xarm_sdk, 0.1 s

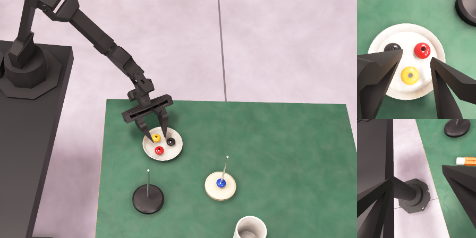R 358 -182 185, -12 76 -63, 99 5 -13, 66. L 499 255 46, 38 -54 -76, -85 -52 -6, 37. Camera 555 -598 1395, 0 56 -83, 100 7 5
right.set_servo_cartesian([358.2, -181.6, 185.2, -168.7, -49.8, 84.3])
right.set_gripper_position(850)
left.set_servo_cartesian([499.1, 255.2, 46.5, -175.7, -40.8, -61.3])
left.set_gripper_position(476)

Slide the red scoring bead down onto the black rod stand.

right.set_servo_cartesian([358.3, -181.5, 185.3, -168.7, -49.8, 84.3])
left.set_servo_cartesian([502.5, 241.6, 36.7, -177.2, -40.2, -60.6])
